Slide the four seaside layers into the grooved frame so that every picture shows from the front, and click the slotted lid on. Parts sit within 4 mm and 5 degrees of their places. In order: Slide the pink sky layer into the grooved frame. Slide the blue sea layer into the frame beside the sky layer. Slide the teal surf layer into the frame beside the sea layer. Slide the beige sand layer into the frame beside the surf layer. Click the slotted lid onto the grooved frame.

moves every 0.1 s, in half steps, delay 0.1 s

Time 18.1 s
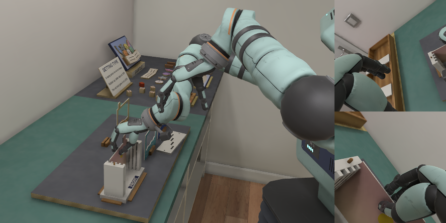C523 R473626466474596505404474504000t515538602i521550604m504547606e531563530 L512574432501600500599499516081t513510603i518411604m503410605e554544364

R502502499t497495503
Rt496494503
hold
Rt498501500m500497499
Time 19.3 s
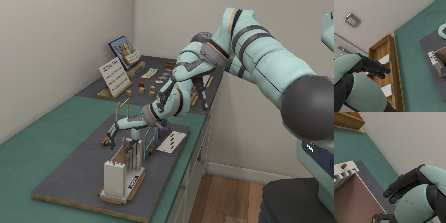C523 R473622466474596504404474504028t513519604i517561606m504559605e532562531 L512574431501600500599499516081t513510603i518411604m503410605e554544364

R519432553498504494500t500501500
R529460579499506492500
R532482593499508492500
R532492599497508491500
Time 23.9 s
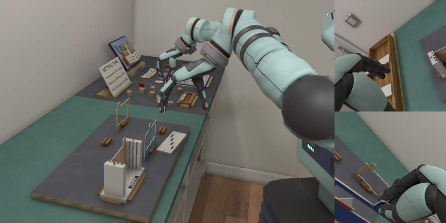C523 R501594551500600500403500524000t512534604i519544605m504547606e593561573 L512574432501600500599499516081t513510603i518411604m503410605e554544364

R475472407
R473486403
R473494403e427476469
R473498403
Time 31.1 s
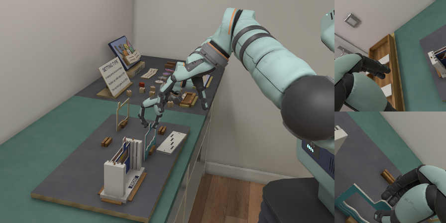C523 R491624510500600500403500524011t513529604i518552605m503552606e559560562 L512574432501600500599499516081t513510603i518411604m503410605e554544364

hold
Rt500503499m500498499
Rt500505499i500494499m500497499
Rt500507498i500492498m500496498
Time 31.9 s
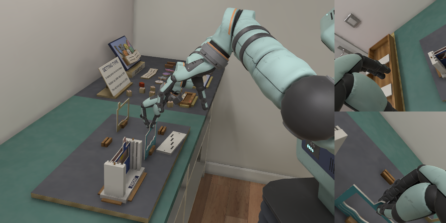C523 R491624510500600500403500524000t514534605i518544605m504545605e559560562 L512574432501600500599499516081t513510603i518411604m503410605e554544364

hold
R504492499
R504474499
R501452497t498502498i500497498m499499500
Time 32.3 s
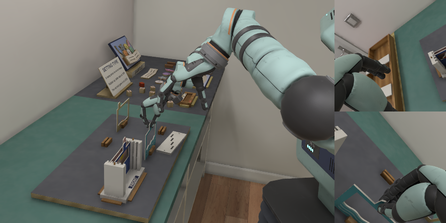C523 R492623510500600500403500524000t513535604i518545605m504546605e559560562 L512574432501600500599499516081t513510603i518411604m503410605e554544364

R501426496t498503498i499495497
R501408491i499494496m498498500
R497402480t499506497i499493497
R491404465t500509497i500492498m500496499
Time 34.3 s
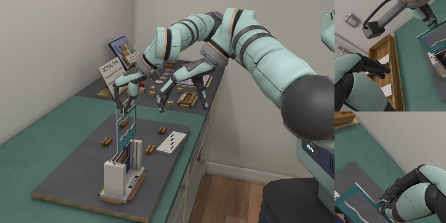C523 R476590461500600500403500524000t513536604i518546604m503546605e536544522 L512574431501600500599499516081t513510603i518411604m503410605e554544364

R504506501498494501500
R503506501501494502500
R503506501501494502500
R504510499
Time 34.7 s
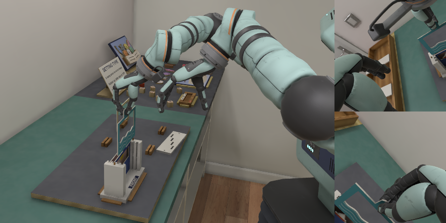C523 R476592461500600500402500520000t513536604i518546604m503546605e535545523 L512574431501600500599499516081t513510603i518411604m503410605e554544364

R504516499
R504518499
R502516499
R502516499
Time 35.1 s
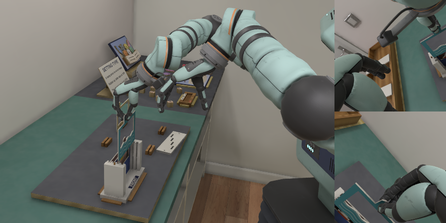C523 R477596461499600500402500519000t513536604i518546604m503546605e535547524 L512574431501600500599499516081t513510603i518411604m503410605e554544364

R503516501
R503508501
R502500499
R504498499
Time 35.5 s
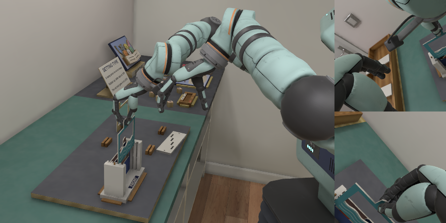C523 R476599461500600500402500519000t513536604i518546604m503546605e534549524 L512574431501600500599499516081t513510603i518411604m503410605e554544364

hold
hold
hold
R502514499
R502536499
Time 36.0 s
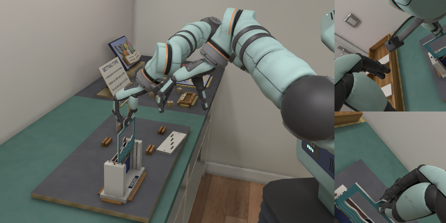C523 R477600461500600500402500519000t513536604i518546604m503546605e534549524 L512574431501600500599499516081t513510603i518411604m503410605e554544364

R504552499499500503500
R504558499
R504558499501500502500
R504552499
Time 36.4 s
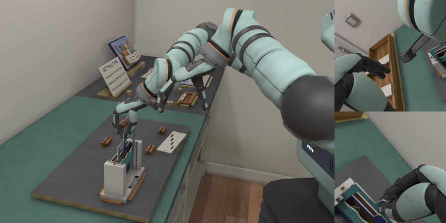C523 R477611461499600499402499519000t513536604i518546604m503546605e532554524 L512574431501600500599499516081t513510603i518411604m503410605e554544364

R504538499
R502524499
R502510499
hold
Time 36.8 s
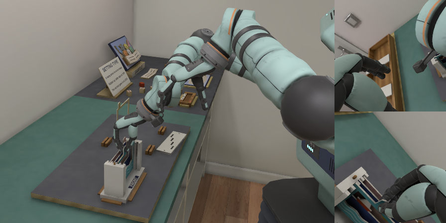C523 R477620461498600500402498519000t513536604i518546604m503546605e530558524 L512574431501600500599499516081t513510603i518411604m503410605e554544364

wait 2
Rt500500499i500499500m500500501
R502494499t501500500i500499500m500499500
R503474501t500499500i500501500m500501500
R502452506t500499500i500502500m500502499
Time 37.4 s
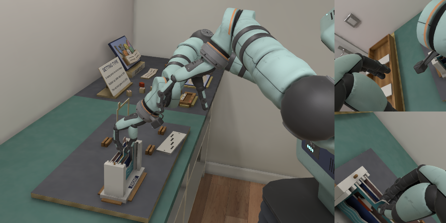C523 R477620461498600500402498519000t513534604i518547605m503546605e530558524 L512574431501600500599499516081t513510603i518411604m503410605e554544364

R498442530t500499500i500503500m500503500
R492444558t500498500i500503500m500503500e527478544
R488464583t500490500i500509500m500508500
R485486599t500488500i500510500m500509500
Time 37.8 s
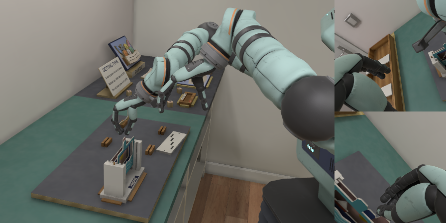C523 R475609470498600500402498519005t513532604i518550605m503549605e534553530 L512574431501600500599499516081t513510603i518411604m503410605e554544364

R484498606500502500500i500507500m500508500
R483498604500504500500
R484496602
R485496604502502499500t500498500
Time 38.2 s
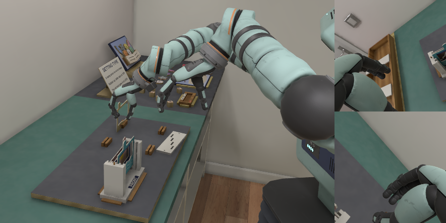C523 R471609494498600499402498520024t513521604i518558605m503558605e542556545 L512574432501600500599499516081t513510603i518411604m503410605e554544364

R485496604502502499500
R484496602502502499500
R484496602502504499500
R484496602
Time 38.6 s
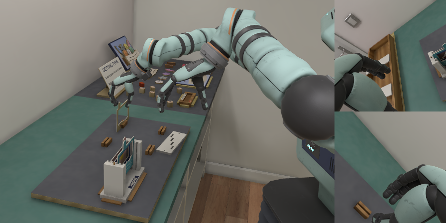C523 R467608517499600500402499522025t513520604i518558605m503558605e550559555 L512574432501600500599499516081t513510603i518411604m503410605e554544364

R484496602500502500500e519504517
R484498602500502500500
R484510597
R487526588
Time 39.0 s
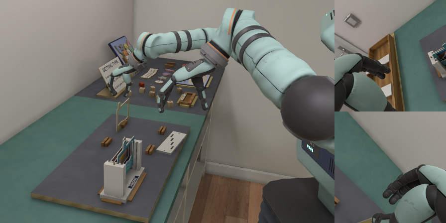C523 R463609540500600499403500523025t513520604i518558605m503558605e556560560 L512574432501600500599499516081t513510603i518411604m503410605e554544364

R494544560
R498556529
R501550508
R502536499
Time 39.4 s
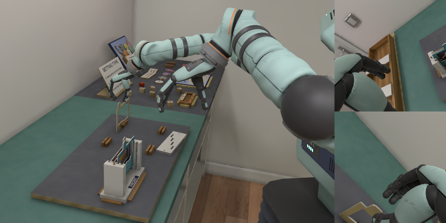C523 R461619551500600499403500523025t513520604i518558605m503558605e556565561 L512574432501600500599499516081t513510603i518411604m503410605e554544364

R503518497
R503502497
hold
hold
Rt501512500i500490500m500489501
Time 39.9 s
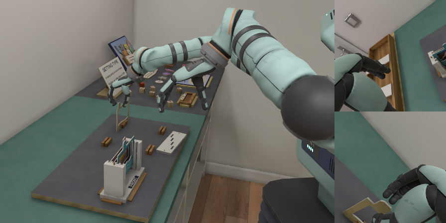C523 R461624551500600500403500524025t513520604i518558605m503558605e556566561 L512574432501600500599499516081t513510603i518411604m503410605e554544364

Rt501516499
Ri500490500m500489500
Ri500492499
hold
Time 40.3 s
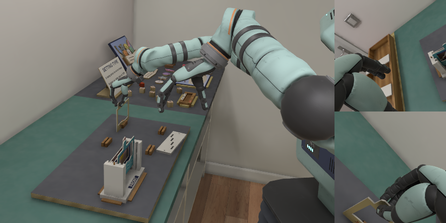C523 R461624551500600500403500523001t514534604i518548605m503548606e556566561 L512574432501600500599499516081t513510603i518411604m503410605e554544364

Rt500503500i500495499m500498499
Rt500506499i499494498m500497499
Rt500508498i499492497m501496498
Rt500510497i499491497m501496498
Rt500511496i499490496m501496498
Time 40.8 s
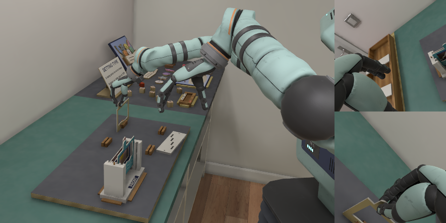C523 R461624551500600500403500523000t514534604i517545605m503546605e556566561 L512574432501600500599499516081t513510603i518411604m503410605e554544364

Rt500513494i499489495
hold
hold
R504474499
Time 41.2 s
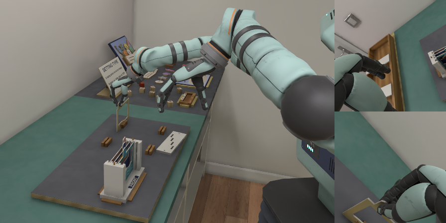C523 R461624551500600500403500524000t513534604i517544605m504545605e556566561 L512574432501600500599499516081t513510603i518411604m503410605e554544364

R503448497
R504424492
R506406487
R507400474e496472489
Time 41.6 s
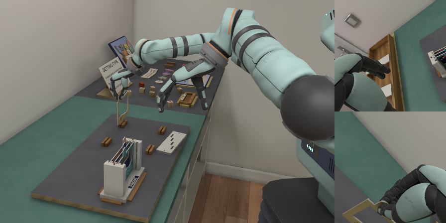C523 R461615551499600500403500523000t513534604i517544604m504545605e557564561 L512574432501600500599499516081t513510603i518411604m503410605e554544364

R508404459e492468484
R511418438
R516434422
R518452410
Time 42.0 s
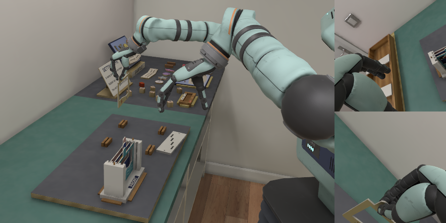C523 R462595542499600500403499524000t513534604i517544604m504545605e557557559 L512574432501600500599499516081t513510603i518411604m503410605e554544364

R519468401
R520482397
R520492397
R520496397e472482463
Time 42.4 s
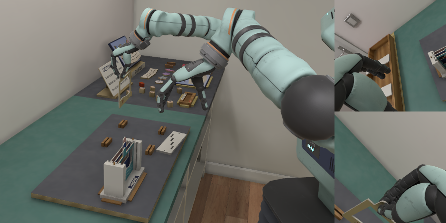C523 R466588521499600500403499524000t513534604i517544604m504545605e553554554 L512574432501600500599499516081t513510603i518411604m503410605e554544364

R520496397e469478456
R522496396
R522496396
R520496397
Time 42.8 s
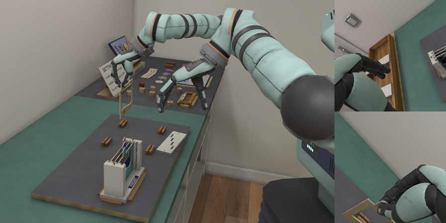C523 R470588499499600500403499524000t513534604i517544604m504545605e547549546 L512574432501600500599499516081t513510603i518411604m503410605e554544364

R520498397
R520496397
R520496397
R521502401
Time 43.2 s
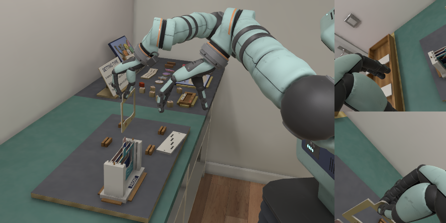C523 R473588476499600500403499524000t513534604i517544604m504545605e540545533 L512574432501600500599499516081t513510603i518411604m503410605e554544364

R518508410
R515510431
R511508453
R507504478
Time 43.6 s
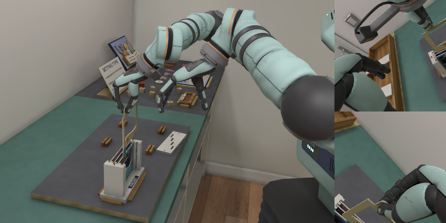C523 R477590457500600500403500524000t513534604i517544604m504545605e535543518 L512574431501600500599499516081t513510603i518411604m503410605e554544364

hold
hold
hold
hold
